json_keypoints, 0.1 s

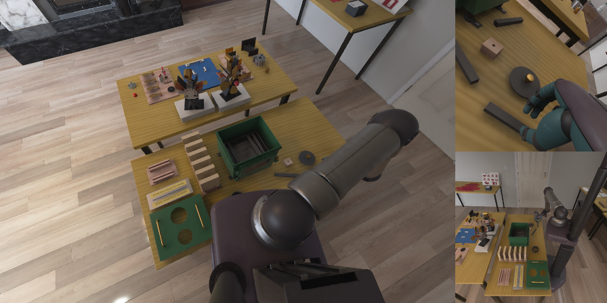R 313 -416 57, 0 1 -100, 96 27 0, 19, tips 15 30 124, 23 64 125, 6 64 125, -10 40 66, -21 39 59. Base. Camera 5 141 982, 46 -6 -88, -14 -99 0
{"arm": {"points": [313.5, -416.4, 176.7, 294.3, -420.9, 56.8, 331.5, -410.6, 56.7], "thumb": [14.7, 30.1, 124.4], "index": [23.4, 63.5, 125.0], "middle": [6.2, 63.8, 125.1], "ring": [-9.8, 40.0, 65.9], "little": [-21.4, 38.7, 59.3]}, "base": [0.0, 0.0, 0.000]}

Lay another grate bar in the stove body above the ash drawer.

{"arm": {"points": [312.2, -417.7, 163.0, 293.8, -421.9, 42.9, 331.4, -412.9, 43.0], "thumb": [14.8, 30.0, 124.4], "index": [23.4, 63.6, 125.0], "middle": [6.2, 63.9, 125.1], "ring": [-9.8, 40.0, 66.1], "little": [-21.2, 38.8, 59.3]}, "base": [-0.1, 0.0, 0.000]}
